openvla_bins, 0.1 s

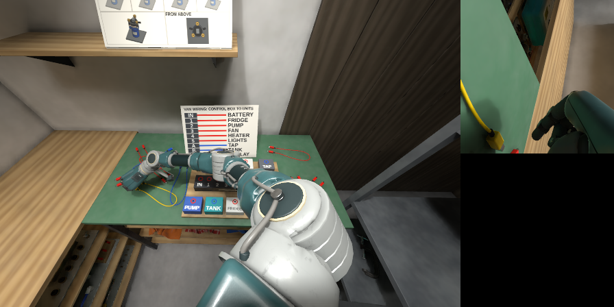R -474 141 739, -67 18 72, -44 68 -59, 12, tips 15 27 125, 15 66 125, 6 43 74, -10 40 67, -21 39 60. Base. Head -54 49. Camera 1521, 0 -65 -76

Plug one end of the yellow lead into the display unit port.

128 133 133 128 128 128 33 128 128 128 128 128 128 128 128 128 128 128 128 128 128 128 128 128 128 128 128
